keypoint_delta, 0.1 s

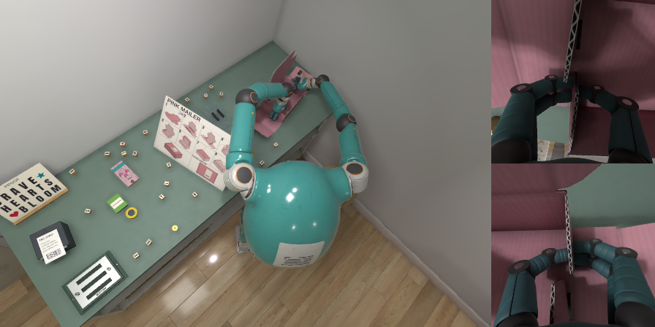R 421 1317 1106, -58 71 40, 56 0 83, 0, tips 0 -9 128, 12 6 128, -12 6 132. L 332 1318 882, 0 100 0, 57 0 82, 0, tips 0 9 128, 12 -5 130, -12 -7 129. Base. Camera 2133, 11 91 40, 99 -12 0

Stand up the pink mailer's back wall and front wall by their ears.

R501504500500499500500499500t500516487i500483488m500492496 L506507499498500499498500499t500484489i500513491m500515493 B500500500
